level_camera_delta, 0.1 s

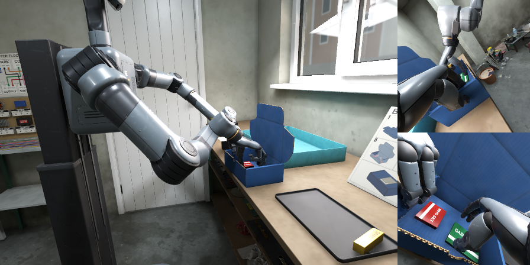R 194 345 825, 8 100 1, 99 -8 13, 54, tips 17 12 124, 27 82 125, 6 82 124, -13 40 67. L 147 334 953, 3 95 -30, -16 31 94, 4, tips 16 -38 123, 25 -59 124, 6 -58 125, -13 -42 57. Base. Camera 1192, -1 23 97, 100 6 0

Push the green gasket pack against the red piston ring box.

R499500493499503504506t500498500i500501500m500502500r500500500 L500500500500500500496t504471487i499513495m500515493r500500500 B500500500
